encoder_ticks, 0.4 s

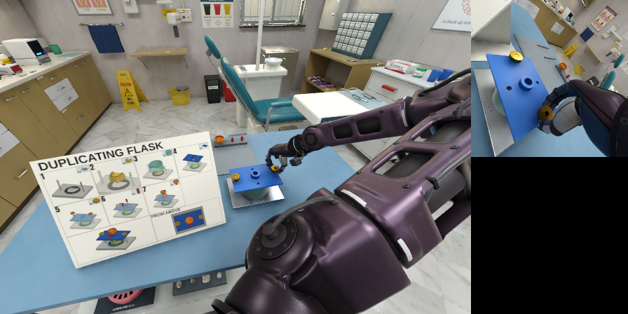R joints 46 135 -88 122 114 -13 -13, 206 -504 107, 0 0 -100, 97 -26 0, 24, tips 13 19 105, 20 55 105, 6 56 105, -9 36 47, -18 35 43. Torso joints 621. Base. Head -57 41. Camera 94 -74 530, 41 -63 -66, -84 -54 0
2572,3589,1047,3431,3340,1904,1906,24,13,19,105,20,55,105,6,56,105,-9,36,47,-18,35,43,621,0,0,2048,1397,2518

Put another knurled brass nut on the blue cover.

2566,3581,1040,3429,3333,1919,1910,8,13,29,103,19,50,104,5,52,104,-9,36,47,-18,34,44,621,0,0,2048,1397,2518
